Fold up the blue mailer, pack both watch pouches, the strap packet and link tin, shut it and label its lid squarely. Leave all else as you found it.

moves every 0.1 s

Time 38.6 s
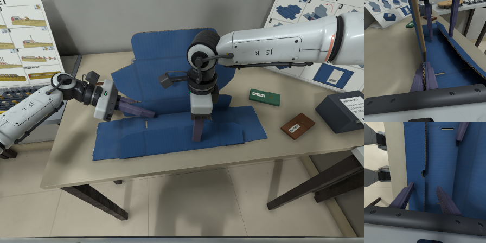C554 R513618330499600497499503600069e580529304 L478620348587549504505499400005e398575274 E500554

hold
hold
hold
hold
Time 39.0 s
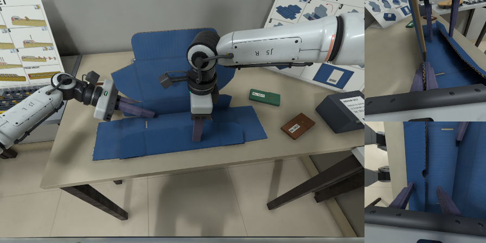C554 R513618330499600497499503600069e580529304 L478620348587549504505499400005e398575274 E500554

hold
hold
hold
hold
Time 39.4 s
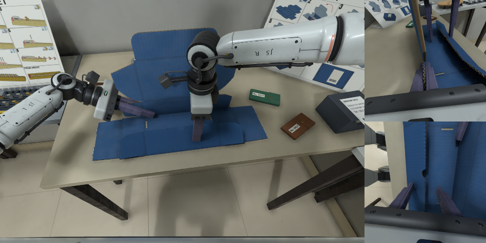C554 R513618330499600497499503600068e580529304 L478620348587549504505499400005e398575274 E500554

hold
hold
R501510504503500499493
hold
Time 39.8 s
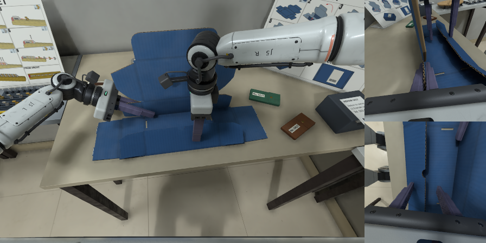C554 R513618330499600497499503600069e580529304 L478620348587549504505499400005e398575274 E500554

R502510503503501499500
hold
hold
hold
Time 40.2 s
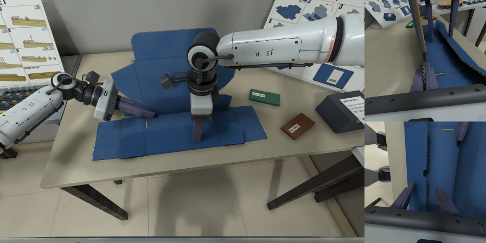C554 R513619330499600497499503600064e580529304 L478620348587549504505499400005e398575275 E500554

R502507504504501499496
R503493496504501502500
R505478486503501506500e527483491
R509469477502501512500
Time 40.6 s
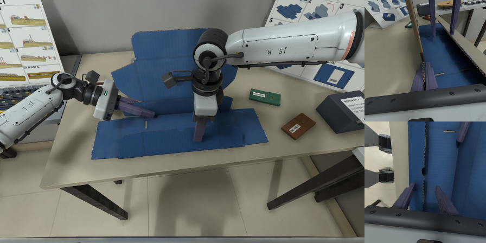C554 R514614326494600499499501600060e586526302 L478620347587549502504498400003e398575274 E500554

R512468471501500516500
R518470468501500517500
R522474467500499517500
R523482469498496517500
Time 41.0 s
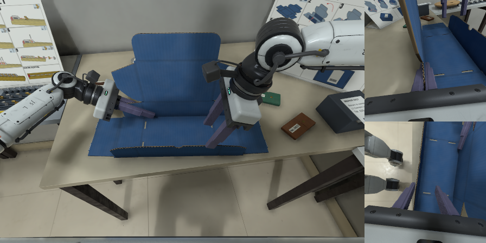C554 R522601313470595501499499600060e612524288 L479620346587549500501498400003e398575275 E500554

R523491471497493516500
R522499473497490515500
R522503476497488514500
R521505477497488514500
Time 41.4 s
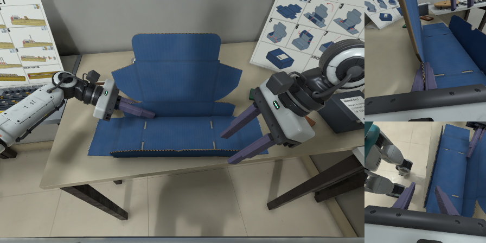C554 R532599301449586491485501599060e630532268 L479620346587549500501498400003e398575275 E500554

R521505477497488513500
R521505477497487513500
R520505479497488512500
R512503487499493508500
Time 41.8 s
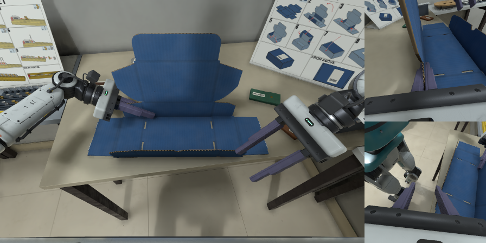C554 R541601291436573478468500595060e636536254 L479620346587550500501498400003e398575275 E500554

hold
hold
hold
hold
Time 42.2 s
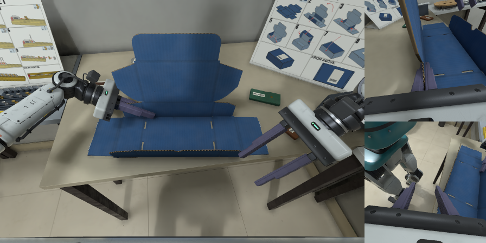C554 R542601290434572477466499594060e637537253 L479620346587550500501498400003e398575275 E500554

hold
R500501500
R500501501
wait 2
R500501500
hold
R501508501499499500500
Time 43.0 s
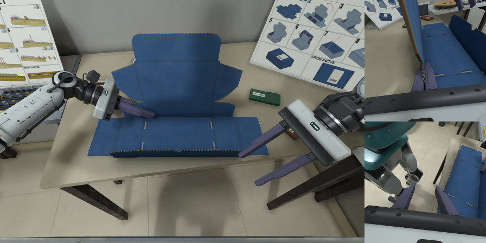C554 R542602290434572476465499594060e637537253 L479620346587550500501498400003e398575275 E500554

R502521503
R502528506498500502500
R501526510499502503500e496507509
R499517517499505502500e496502510
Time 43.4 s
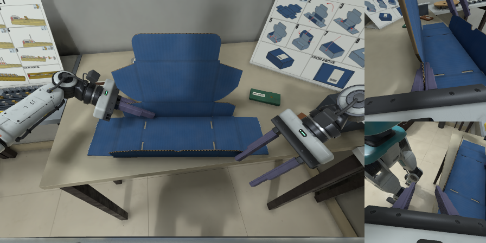C554 R543613294432569476467501594060e635539257 L479620346587550500501498400003e398575275 E500554

R496504524499507502500e496503509
R493496528499510503500e498502505
R490494528499512505500
R485493525500514507497
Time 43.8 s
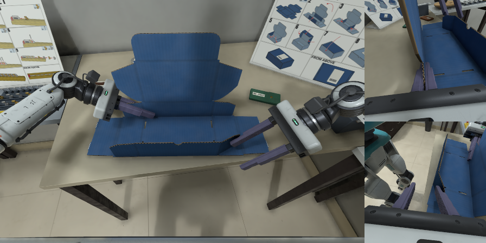C554 R539611305425564486482501598059e633541260 L479620346587549500501498400003e398575275 E500554

R479494520500514508500
R475495513499512508485
R472497508500509508500
R472499505500505507472
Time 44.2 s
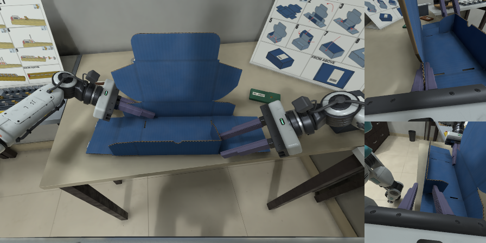C554 R528610310416555498498501600034e633544261 L478620346587549500501498400003e398575275 E500554

R474501503500502505500
R478503500
R484503496
R490503495
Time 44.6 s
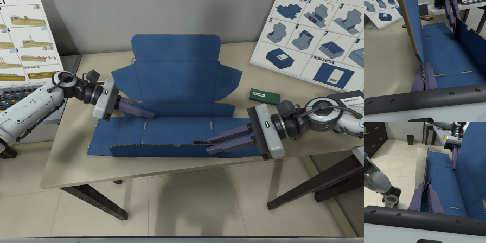C554 R520611310415552499499501600016e630547265 L478620346587550499500498400003e398575275 E500554

R496502496
hold
R500501500
R500501501500500500492
R500501501500500500492
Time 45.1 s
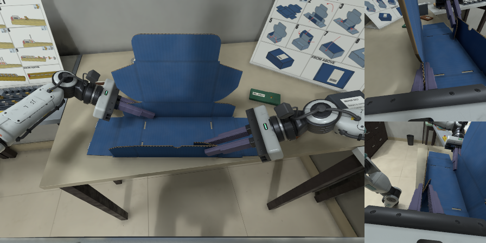C554 R519611309415552499499500600016e630547265 L478620346587550500501498400003e398575275 E500554

R500501500500499500492
hold
R500500500500500500491
hold
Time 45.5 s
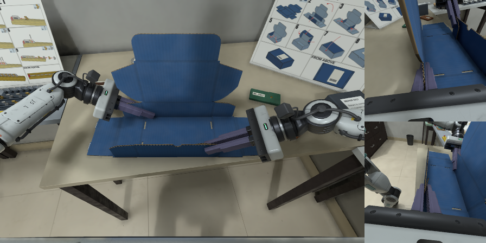C554 R519611309415552499499500600008e630547265 L478620346587550500501498400003e398575275 E500554

hold
hold
R500500499499499500540
R500500499499499500540
R500501499499498500540
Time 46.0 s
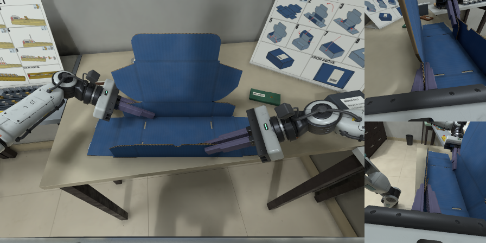C554 R519611309415552499499500600015e630547265 L478620346587550500501498400003e398575275 E500554

R500501499500498500540
R500500501500499500524
hold
R506499502500500500512
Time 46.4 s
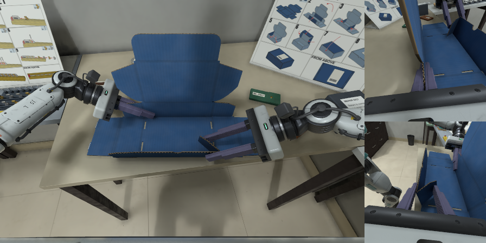C554 R520611309415552498498501600051e630547265 L478620346587550500501498400003e398575275 E500554

R518498504500500499500e506493492
R531498504500500497500e509490486
R539498503500500495500e511488481
R543499502500500491500
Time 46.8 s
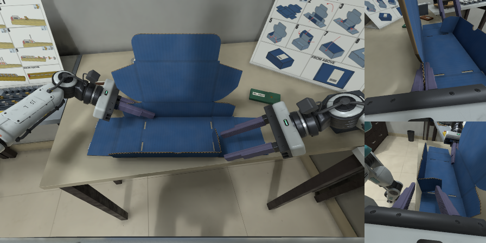C554 R534610310418557499498500600060e634543259 L478620346587550500501498400003e398575275 E500554

R546500504500500486500
R542501513500502485500
R532502527499505488500
R520503538499507492500
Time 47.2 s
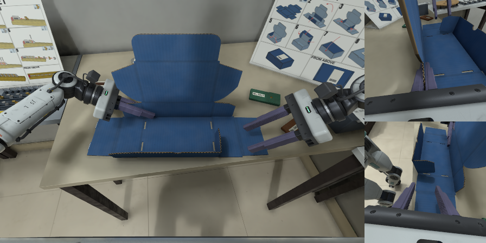C554 R550610319430571502504501600060e636539256 L478620346587550500501498400003e398575275 E500554

R509503544500508496500
R504503546500509498500e488499526
R502503547500509499500
R502502547500509499500
